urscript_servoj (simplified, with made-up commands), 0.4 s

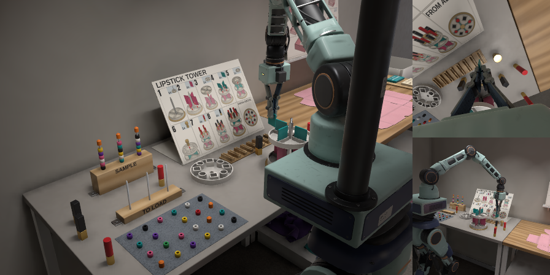R joints 24 53 -18 80 19 51 -33, 505 -344 857, 0 1 -100, -26 -97 -1, 3. Torso joints 370. Base. Camera -368 711 1408, 69 -58 -43, -65 -76 -3
servoj([0.4274, 0.9232, -0.3208, 1.3936, 0.3351, 0.8866, -0.5837])
rq_move(250)
set_torso([0.370])
set_base([0.000, 0.000, 0.0000])

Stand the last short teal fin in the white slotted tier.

servoj([0.3574, 0.8321, -0.4336, 1.4974, 0.3994, 0.9310, -0.3479])
rq_move(255)
